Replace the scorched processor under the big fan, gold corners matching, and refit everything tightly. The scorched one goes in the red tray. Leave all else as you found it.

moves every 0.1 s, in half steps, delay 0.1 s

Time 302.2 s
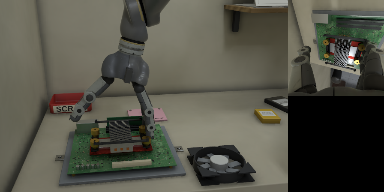C520 R479577420475597497596525514152t500407675i530594677m500596675r470594676e550456359

R495498455i500494502m500492504r500495503
R502498452i500491504m500492504r500491504
R515498455i500486506m500494503r500488506
R523500474i500483507m500495502r500485506
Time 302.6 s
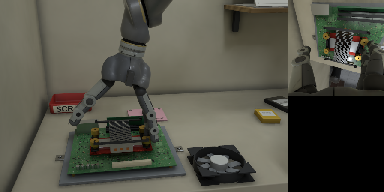C520 R481577414475597497595526516152t500407675i530600674m500591679r470598675e552455356

R528502512i500487505m500496501r500489504
R522500541i500497501r500499500
R495498552i500504499m500501499r500504499
R472500544i500505498m500503498r500505498
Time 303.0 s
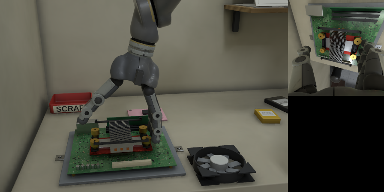C520 R485577418474596497595526514152t500407675i530585680m500587680r470586680e554452357

R466502511m500504498
R472500478i500502499e491518480
R480498465m500497502e500510473
R487498460m500494503
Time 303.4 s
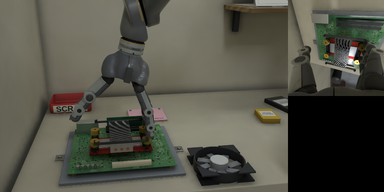C520 R479577420475597497596525514152t500407675i530593677m500596675r470594677e550456359

R495498455m500492504r500495502
R501498450i500492504m500491504
R514498454i500487506m500493503r500488505
R524498471i500484507r500486506
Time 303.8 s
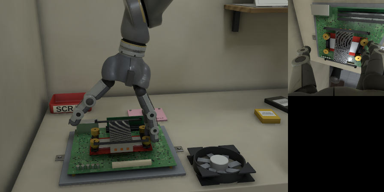C520 R481577414474597497595526516152t500407675i530600674m500591678r470598674e552455356

R528500512i500487506r500489505
R524500537i500497501r500499501
R513500532i500503499m500501500r500503499
Ri500505498m500503499
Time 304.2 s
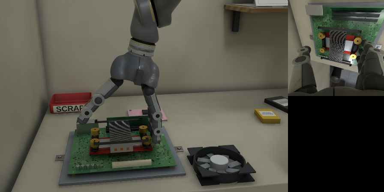C520 R485577417474596497595526514152t500407675i530586680m500587680r470587680e554452357

R503500500m500503498
Ri500502499r500502499
R496500505m500502499
R482500520
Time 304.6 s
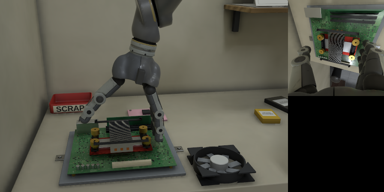C520 R486577418474596497596526513152t500407675i530590678m500589678r470590678e554452358

R470500531m500501500
R465500510
R469500478
R479498463
